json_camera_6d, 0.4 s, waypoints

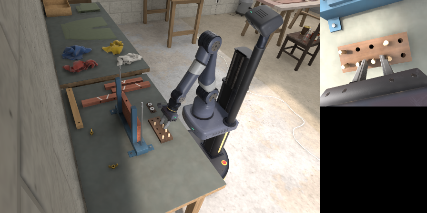R 22 115 1360, -37 79 48, -50 -61 62, 36. Base. Camera 1789, 7 -74 -67
{"arm": {"position": [0.022, 0.115, 1.360], "rotation": [-0.787, 0.011, -0.617, -0.495, -0.608, 0.620], "gripper": 0.036}, "base": [0.000, 0.000, 0.000]}

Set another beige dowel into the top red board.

{"arm": {"position": [0.022, 0.116, 1.360], "rotation": [-0.786, 0.012, -0.618, -0.496, -0.608, 0.620], "gripper": 0.000}, "base": [0.000, 0.000, 0.000]}
